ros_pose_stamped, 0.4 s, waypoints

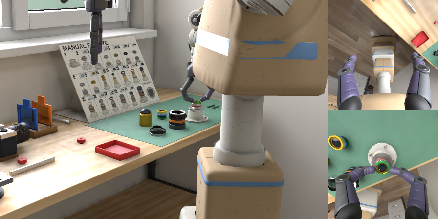R 26 -673 67, 0 0 -100, -95 -32 0, 27, tips 0 -25 130, 0 19 130. L 347 -13 351, 0 0 -100, 0 -100 0, 126, tips 0 75 146, 0 -74 147. Base. Camera 260 1179 546, -6 -96 -26, -100 5 3
right_pose: {position: {x: 0.0257, y: -0.6734, z: 0.0670}, orientation: {x: 0.813, y: -0.583, z: 0.002, w: 0.000}}
right_gripper: {position: 0.0275}
right_thumb: {thumb_x: 0.0000, thumb_y: -0.0247, thumb_z: 0.1301}
right_index: {index_x: 0.0000, index_y: 0.0194, index_z: 0.1303}
left_pose: {position: {x: 0.3472, y: -0.0131, z: 0.3513}, orientation: {x: -1.000, y: 0.000, z: 0.001, w: 0.000}}
left_gripper: {position: 0.1261}
left_thumb: {thumb_x: 0.0000, thumb_y: 0.0746, thumb_z: 0.1460}
left_index: {index_x: 0.0000, index_y: -0.0740, index_z: 0.1466}
base: {forward: 0.0000, left: 0.0000, turn_left: 0.000}

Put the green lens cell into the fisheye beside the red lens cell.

right_pose: {position: {x: 0.0250, y: -0.6732, z: 0.0657}, orientation: {x: 0.813, y: -0.583, z: 0.001, w: 0.001}}
right_gripper: {position: 0.0388}
right_thumb: {thumb_x: 0.0000, thumb_y: -0.0309, thumb_z: 0.1302}
right_index: {index_x: 0.0000, index_y: 0.0270, index_z: 0.1304}
